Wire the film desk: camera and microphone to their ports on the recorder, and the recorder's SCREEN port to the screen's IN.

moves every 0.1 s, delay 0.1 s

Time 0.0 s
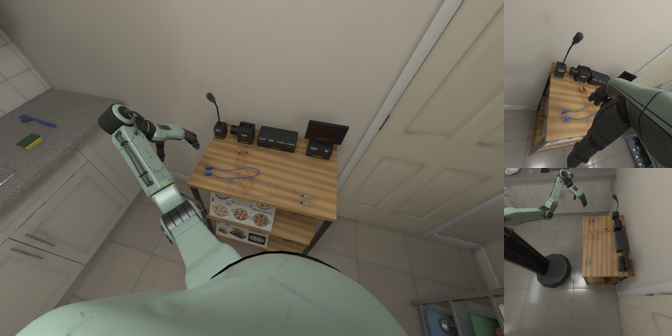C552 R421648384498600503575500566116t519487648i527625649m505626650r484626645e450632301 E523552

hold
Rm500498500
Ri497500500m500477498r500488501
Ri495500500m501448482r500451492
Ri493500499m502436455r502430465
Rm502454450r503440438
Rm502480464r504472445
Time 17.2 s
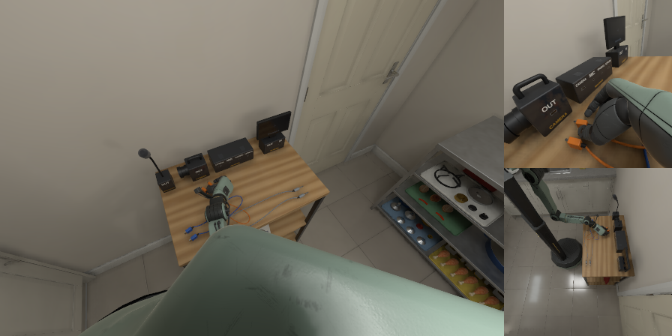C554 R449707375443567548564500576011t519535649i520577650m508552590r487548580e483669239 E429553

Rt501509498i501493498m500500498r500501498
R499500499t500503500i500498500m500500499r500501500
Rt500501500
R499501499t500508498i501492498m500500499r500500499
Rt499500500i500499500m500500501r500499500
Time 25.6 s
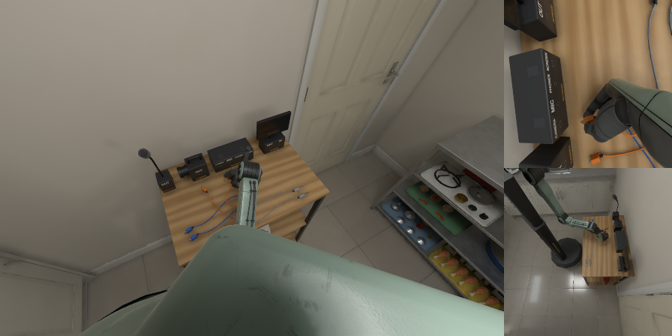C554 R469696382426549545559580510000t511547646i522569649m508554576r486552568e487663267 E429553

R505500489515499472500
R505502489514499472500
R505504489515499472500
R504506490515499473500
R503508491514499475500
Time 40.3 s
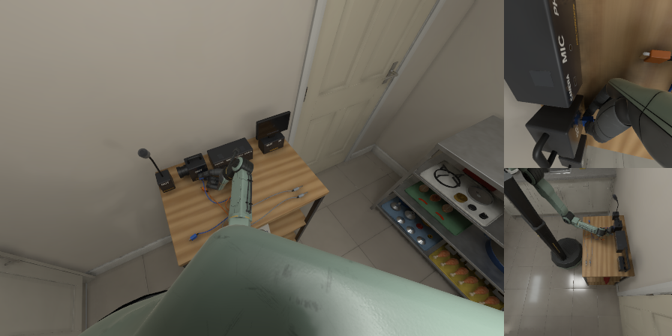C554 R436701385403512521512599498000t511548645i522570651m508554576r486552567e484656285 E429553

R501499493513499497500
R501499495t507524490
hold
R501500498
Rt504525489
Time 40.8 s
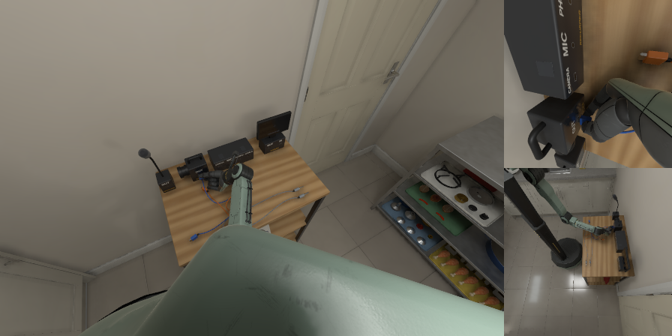C554 R437700382403512522515598512000t516546647i522570651m508554576r486552567e485660276 E429553

R502500495
R504499492499499500500
R506496491495497498500
R506493493490496496500t509518494i503478491m500500499
R504494495490496497500t511512497i502484494
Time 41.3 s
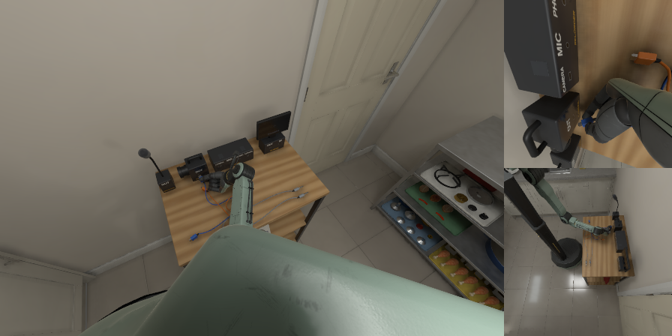C554 R439699380403515518517598507000t508547645i523566650m508554576r486552567e485660276 E429553

R502496497493496498500t512517495i502482493
Rt512516495i502483493
R501499499498499499500t511513497i501486495
Rt511511498i502489496
hold
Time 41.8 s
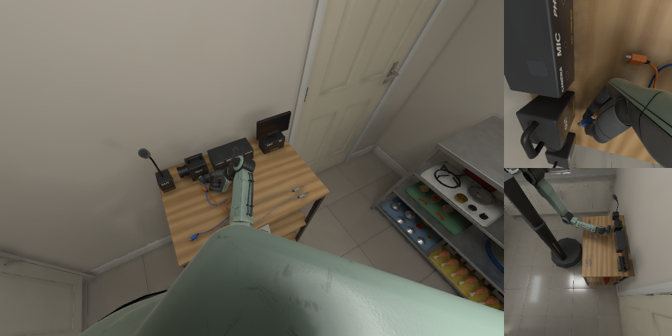C554 R440698378403519513519598498000t509545646i522567650m508554575r486552567e486658280 E429553

Rm500500501
Rt508513496
R500499499
R502497496
R506495492
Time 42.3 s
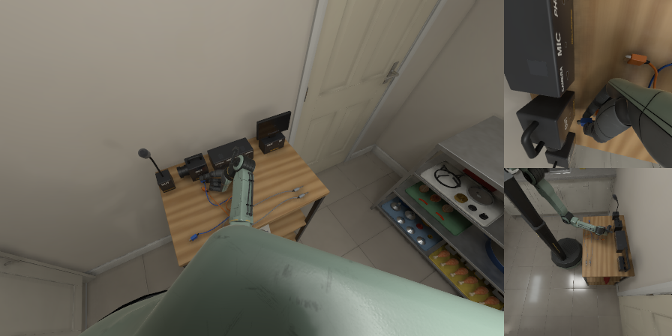C554 R440698377403520513519598498000t512544647i522568650m508554576r487552567e486658280 E429553

R513491488502500497500
R521487485504500494500
R531485487507501487500t508514496i502487496
R539484490510501481500t508517494i502484494
R546485496512501476500t508520493i502481493
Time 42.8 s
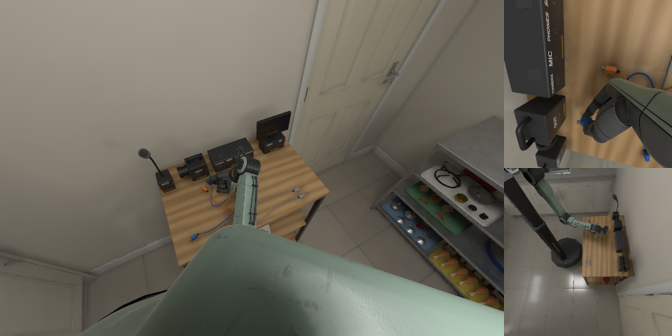C554 R452692371407533516534594506000t512545647i523568651m508554576r486552567e487661273 E429553

R550488501513502473500t509523492i503478491
R550491505514503471500t509525490i504475489
R549494507515503471500t510528488i505473487
R548499509515502471500
R547504511515502471500t512524490i500475488
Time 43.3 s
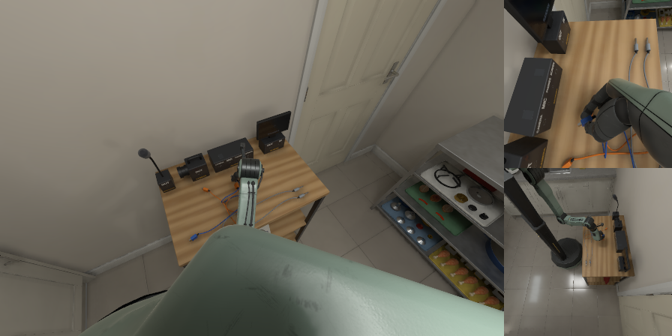C554 R481688373435568533576560524000t509549645i526565650m508554576r486552567e487664264 E429553

R543511512514503472500
R538516511513503475500
R529520509510502481500t518524491
R521524506507502487500
R512523504504502493500
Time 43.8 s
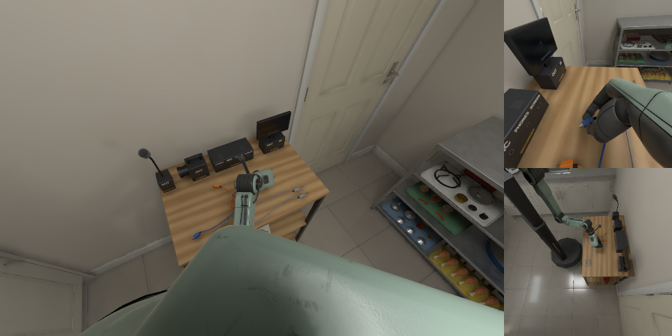C554 R502697380469580551594517530000t506548645i522565650m508554576r486552567e486667255 E429553

R505520502
R502514501t519525490i505476489
R501510500t518519494i503482493m500500499
R500508500t518511497i502490496
R500506500t512507499i501494498
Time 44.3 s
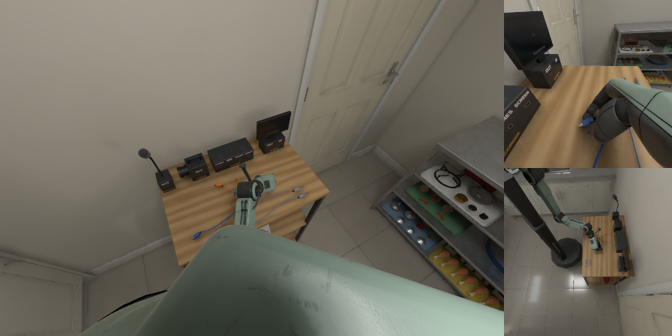C554 R505705381473580553595513529000t507548645i522566650m508554575r486552567e486668253 E429553

Rt502504499i500497499
Rt494502498i500497499m500500501
Ri500497499
Rt497501499i500498499
Rt499500499i500499499
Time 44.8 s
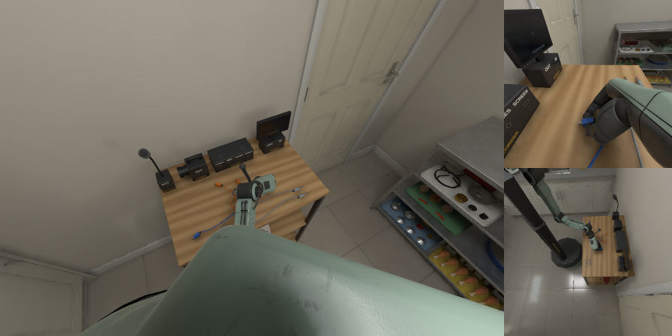C554 R505706381473580553595513529000t507545645i522569650m509554576r486552567e486668252 E429553

Rt499499500i500501499
hold
Rt499498500i500502500
Rt504493502i499505500m500498504r500498505
R499501500t509491503i499506500m500499504r500497507
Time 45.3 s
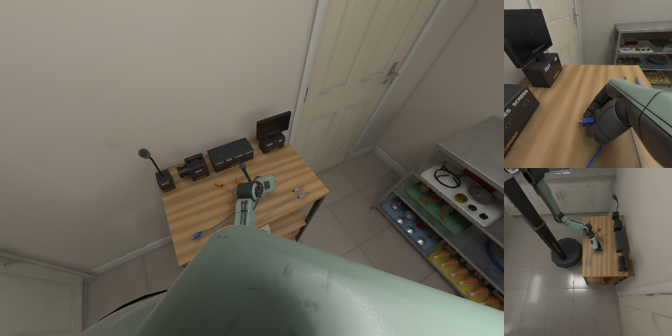C554 R505706381473580553595513529000t507544645i521571650m509554576r487552567e486668252 E429553

Rt512491503i499504500m499499509r500497509
R500499500i500503500m499500506r500499507
R502496498t504498501i500502500m500500503r500500505
R504493495m500500503r500500503
R506488491
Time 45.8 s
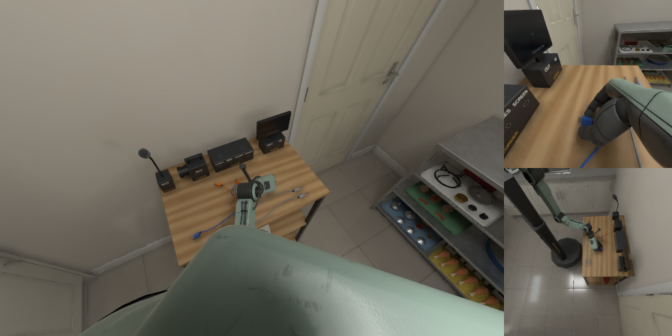C554 R505706380473580553595513529012t519534649i521577650m508553584r487549578e486668252 E429553

R508484489
R507486491m500500503
R504491495
R502496498
hold
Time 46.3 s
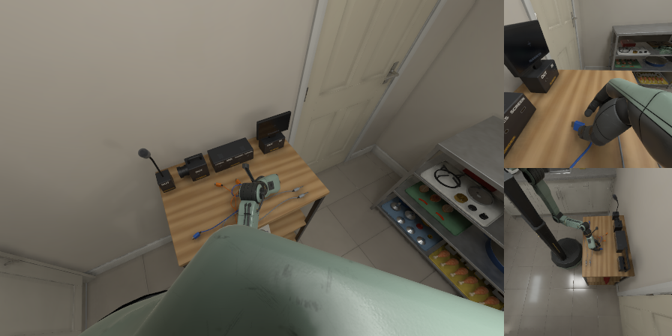C554 R509699376473580553595513529012t519534649i521578650m508552589r487549579e486668249 E429553

R500500500
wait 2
R499495499
R498490499500499500500
R493484500501494500500
R487480500503488501500
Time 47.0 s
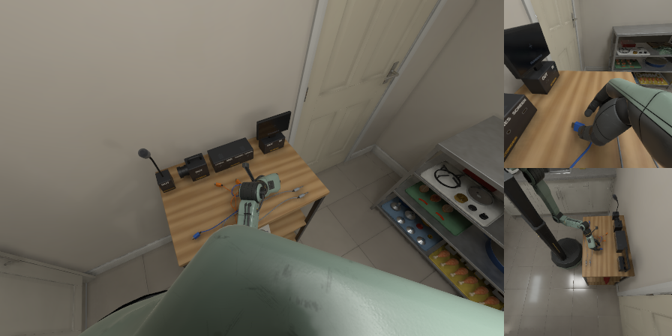C554 R508697375473580553595512530012t519534649i521578650m508552589r487549579e486668249 E429553

R478482499505480502500
R471486498506474502500
R467492499507471502500
R464498500507469503500
R462504500507468503500
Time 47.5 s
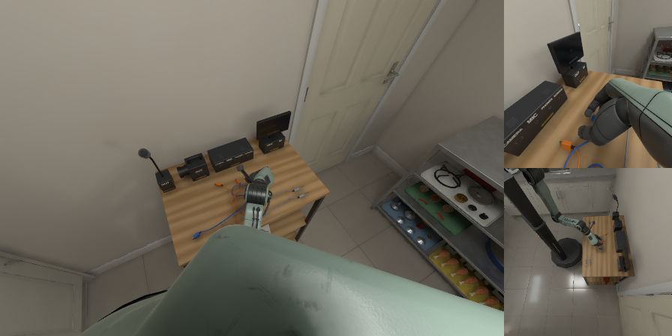C554 R494689375451575545575510565012t519534649i521578650m508552589r487549579e486669245 E429553

R462507501508469503500
R463513501507471503500
R466517501506475503500
R473520501504482502500
R481520501503490501500
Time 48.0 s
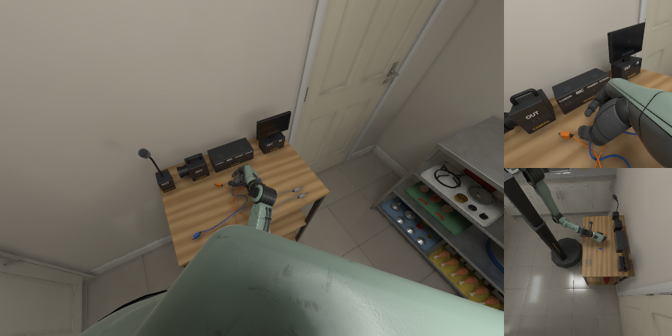C554 R472694374430568520529502596012t519534649i521578650m508552589r487549579e488668250 E429553

R489516501501495501500
R494511500
R497506500
hold
hold
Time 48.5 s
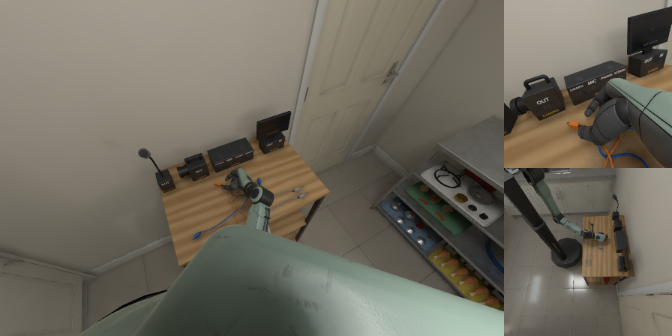C554 R466701374427567514519500598012t519534649i521578650m508552589r487549579e488668252 E429553

hold
R495503500
R489505500
R485508500
R484511501r500500501
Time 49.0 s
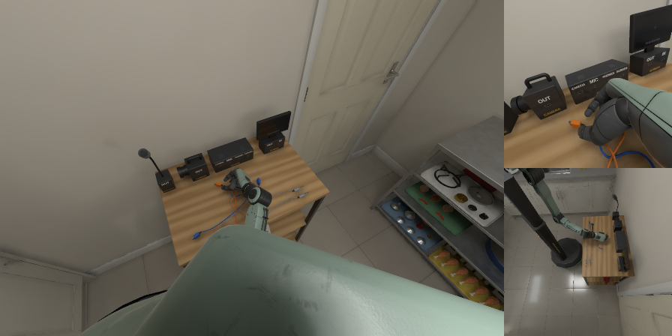C554 R464702374427567514519500598012t519534649i521578650m508552589r487549579e487668251 E429553

R488513501
R492514501t500502500
Rt500501500
R500502502t501506499i501495499m500500499r500500499
Rt501515496i502486496m500500497r500500496
